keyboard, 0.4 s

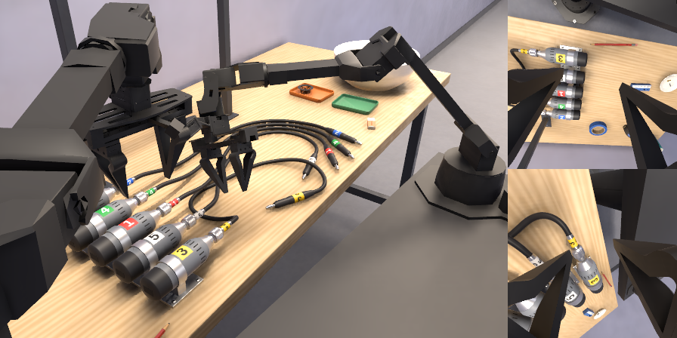R -42 484 721, 19 86 -47, 72 -44 -53, 49. L -147 329 510, -4 100 -2, -66 -4 -75, 66. Camera 613, 0 53 85, 100 0 0

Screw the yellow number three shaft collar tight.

esc
